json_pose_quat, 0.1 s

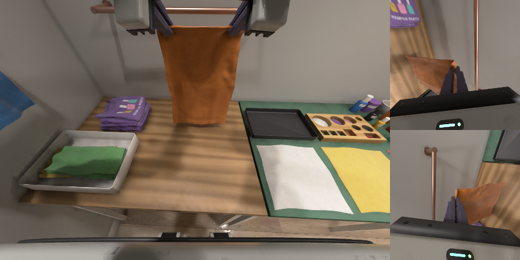R 568 -102 1188, 81 10 -58, -58 3 -81, 3. L 576 74 1187, 79 -18 -58, 59 -3 81, 8. Base. Head 0 50. Camera 147 0 1279, 64 0 -77, 0 -100 0
{"right": {"position": [0.568, -0.102, 1.188], "rotation": [0.359, -0.636, 0.621, -0.286], "gripper": 0.003}, "left": {"position": [0.576, 0.074, 1.187], "rotation": [0.372, 0.665, 0.591, 0.266], "gripper": 0.008}, "base": [0.000, 0.000, 0.000], "head": [0.001, 0.872]}

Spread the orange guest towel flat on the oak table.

{"right": {"rotation": [0.360, -0.635, 0.621, -0.286], "gripper": 0.000}, "left": {"gripper": 0.007}}
